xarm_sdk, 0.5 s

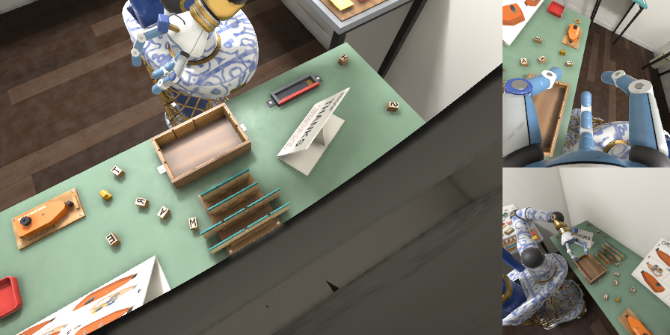R 246 -179 247, -15 -83 -53, -97 23 -9, 51, tips 0 -49 147, 30 17 147, -15 9 146. Camera 737 -255 736, -34 21 -91, 59 81 -3
arm.set_servo_cartesian([245.6, -179.2, 246.9, -170.2, -57.4, -111.9])
arm.set_gripper_position(305)
arm.move_thumb(0.0, -48.5, 146.5)
arm.move_index(29.9, 17.4, 147.1)
arm.move_middle(-15.2, 8.6, 146.4)

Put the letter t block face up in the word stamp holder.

arm.set_servo_cartesian([273.3, -273.0, 182.7, -176.4, -38.0, -89.5])
arm.set_gripper_position(307)
arm.move_thumb(0.0, -48.2, 146.8)
arm.move_index(29.7, 17.3, 147.1)
arm.move_middle(-15.4, 8.8, 147.1)
